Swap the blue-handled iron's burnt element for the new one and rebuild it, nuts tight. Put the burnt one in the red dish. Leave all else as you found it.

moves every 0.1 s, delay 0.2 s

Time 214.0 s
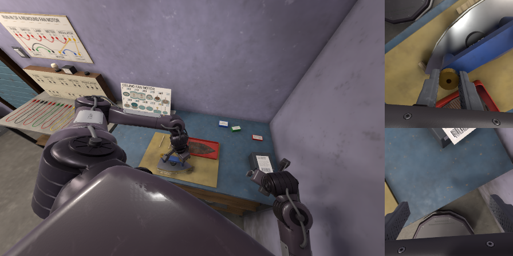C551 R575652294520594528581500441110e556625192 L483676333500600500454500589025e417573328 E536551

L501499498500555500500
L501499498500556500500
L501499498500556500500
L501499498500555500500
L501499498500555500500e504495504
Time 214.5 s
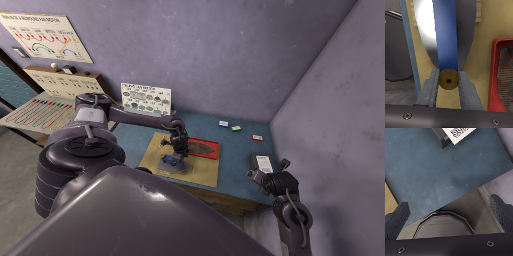C551 R576653294520594528581500441110e556625192 L483677333500600500555500584025e417572328 E536551

L501499498500556500500
L500499498500556500500
L500498498500555500500
L500498498500555500500
L500498498501555500500
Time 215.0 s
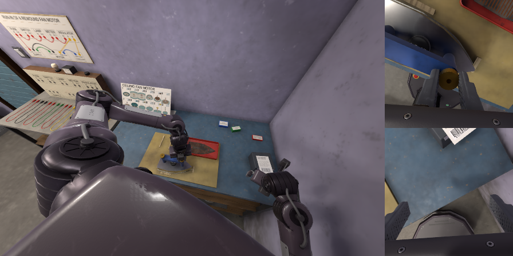C551 R575653294520594528581500441110e556625192 L483677333500600500600500494025e418570330 E536551

L500498498501556500500e504494504
L500498498500556501500
L500498498500555501500
L500498498500555500500
L500498498500556500500
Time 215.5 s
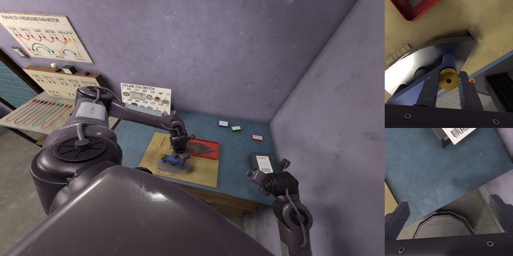C551 R575653294520594528581500441110e556625192 L483677333500600500544500410025e419568331 E536551

L500498498501555500500
L500498498500555500500
L500498498500555500500
L500498498500552500511e505494504
L500498498500532500500
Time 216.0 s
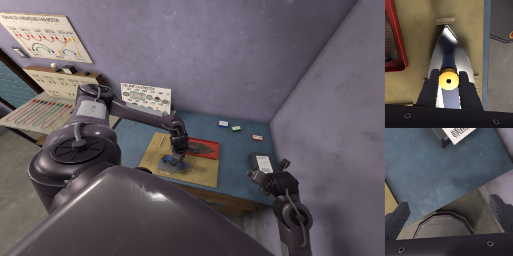C551 R575653294520594528581500441110e556625192 L483677332500600500444500417025e420566332 E536551

L500498499500511500500
hold
hold
L500500499
hold
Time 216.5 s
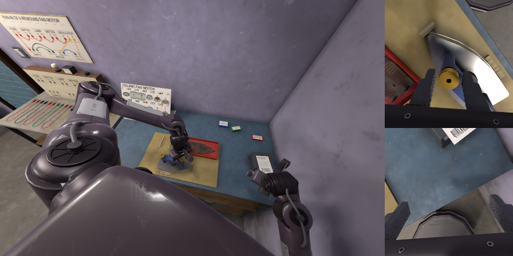C551 R575653294520594528581500441110e556625192 L483676333500600500416500445036e421565333 E536551

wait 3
L500499498
hold
hold
L500499498500476500500
L500499498500451500500
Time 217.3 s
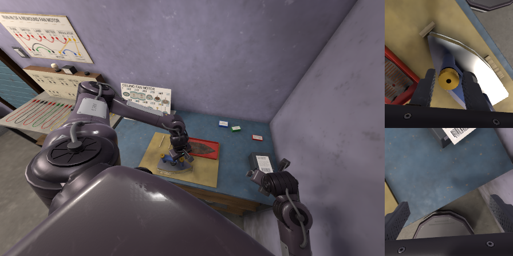C551 R575653294520594528581500441110e556625192 L483677333500600500416500445036e421565333 E536551

L500499499501442500500
L500500499501442500500
L500500498500442500500
L500499499500441500500
L500499499500441500500
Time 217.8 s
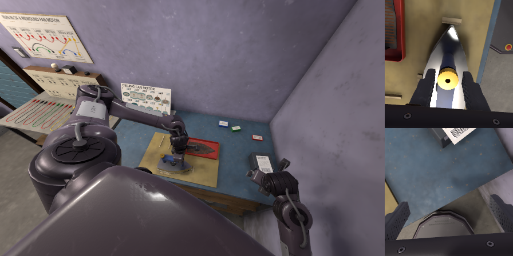C551 R575653294520594528581500441110e556625192 L483677332500600500504500400036e419568331 E536551

L500499499500442500500e500501500
L500499499500442500500
L501499499501442500500
L500499498500442500500
L500499498500442500500
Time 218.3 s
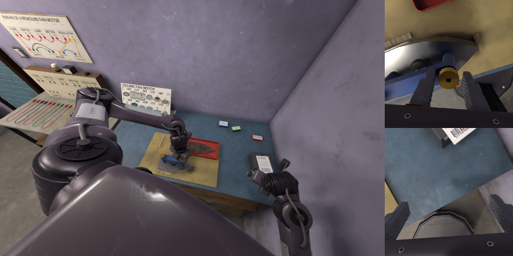C551 R575653294520594528581500441110e556625192 L483677333500600500591500459036e418570330 E536551

L500499499500441500500
L501499499500441500500
L500499499500442500500e501502500
L500500498500442500500
L500499499501442500500
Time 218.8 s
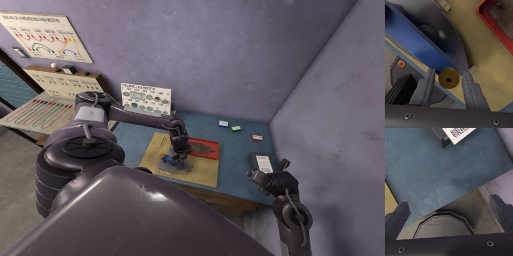C551 R575653294520594528581500441110e556625192 L483676333500600500577500564036e417571329 E536551

L499499498500442500500
L500499498500441500500
L501499499500441500500
L501499499500442500500e501502500
L500500499500442500500
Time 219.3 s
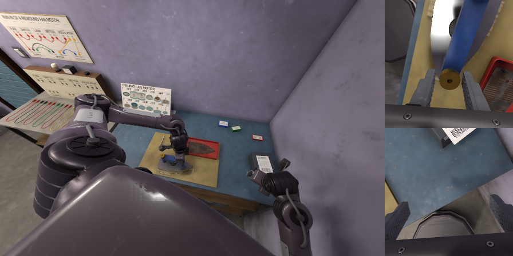C551 R575652294520594528581500441110e556625192 L483676333500600500476500597036e416574327 E536551

L500499499500442500500
L500499498500442500500
L500499499500442500500
L500499499500446500464
L500499499501466500500
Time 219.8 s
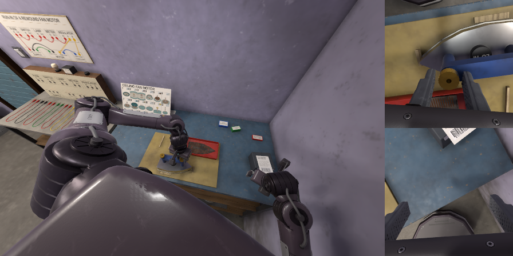C551 R575653294520594528581500441110e556625192 L483676333500600500403500522036e416576326 E536551

L501500498501488500500
L501499498
hold
hold
L500499498500504500500
L500499498500525500500e503496503
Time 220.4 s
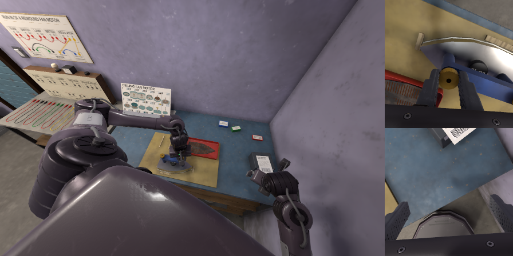C551 R575653294520594528581500441110e556625192 L483676333500600501400500492025e416576326 E536551

L500499498500547500500
L500500498500557500500
L500500498500558500500
L500500498500558501500
L500500498500558501500
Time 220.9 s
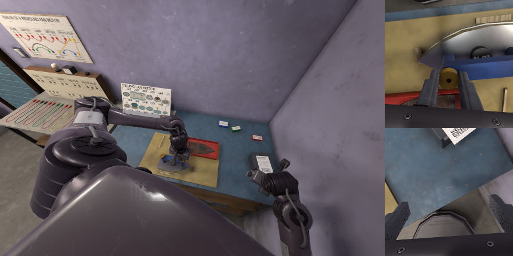C551 R575653294520594528581500441110e556625192 L483677333500600501419500558025e416574327 E536551

L500500498500559501500e504496505
L500500498500559500500
L500500498500558500500
L500500498500558501500
L500500498500559501500
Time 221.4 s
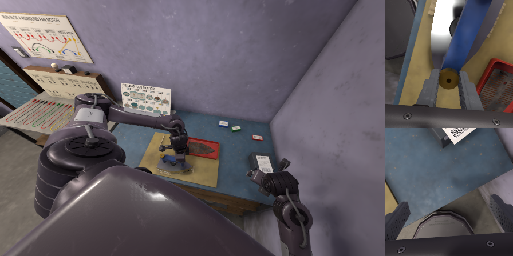C551 R575653294520594528581500441110e556625192 L483676333500600500516500599025e417572328 E536551

L500500498500559500500
L500500498500558500500e504495504
L500500498500558500500
L500500498500558500500
L500500498500558500500
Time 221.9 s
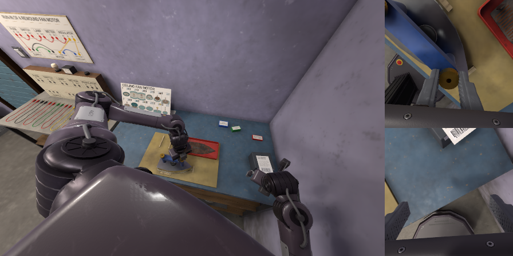C551 R575652294520594528581500441110e556625192 L483676333500600500596500529025e418570330 E536551

L500500498500559500500
L500500498500559500500
L500500498500558500500
L500500498500558500500e505495504
L500500498500559500500
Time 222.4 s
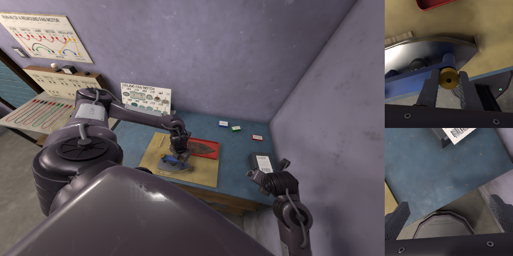C551 R575652294520594528581500441110e556625192 L483676333500600500569500427025e419569330 E536551

L500500498500559500500
L500500498501558500500
L500500498501558500500
L500500498500558500500
L500500498500554500511e505495504
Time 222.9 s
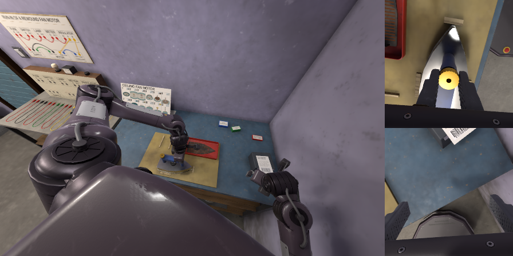C551 R575653294520594528581500441110e556625192 L483677333500600500465500406025e420567332 E536551

L500500498500534500500
hold
L500500498500502500500
hold
hold
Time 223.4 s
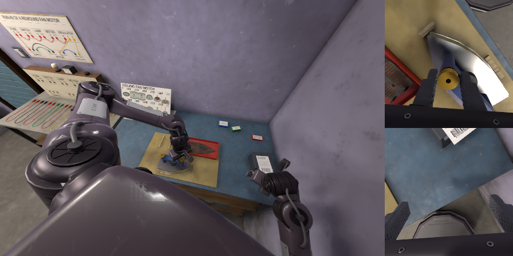C551 R575653294520594528581500441110e556625192 L483677332500600500416500445036e421565333 E536551

hold
L500499500501475500500
L500499499500450500500
L500499498500442500500
L500499499500442500500
L500499499500442500500
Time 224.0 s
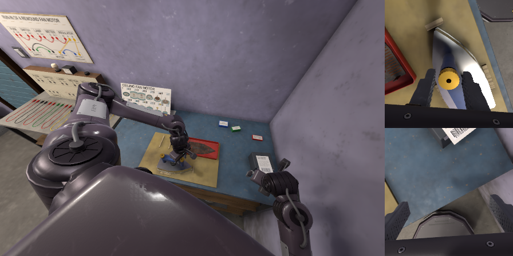C551 R575653294520594528581500441110e556625192 L483677332500600500451500413036e420567332 E536551

L500499499500442500500
L500499499501442500500e500501500
L500499499501442500500
L501499499500441500500
L500500498500441500500
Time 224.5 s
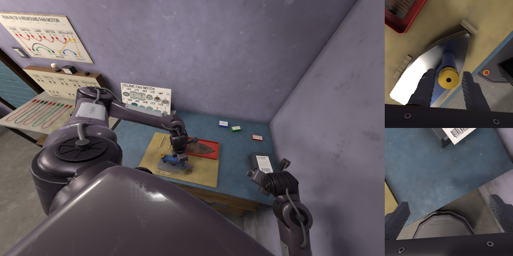C551 R575653294520594528581500441110e556625192 L482677333500600500556500417036e419568331 E536551

L500499498500442500500
L500499499500442500500
L500499499500442500500
L501499498500442500500e501502500
L500499499500442500500
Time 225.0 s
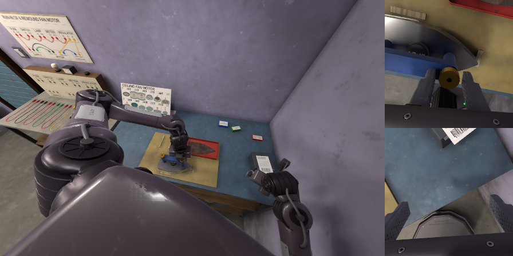C551 R575653294520594528581500441110e556625192 L483677333500600500600500503036e418571329 E536551

L501499499501442500500
L500500499500441500500
L500499498500441500500
L499499498500442500500
L500499498500442500500
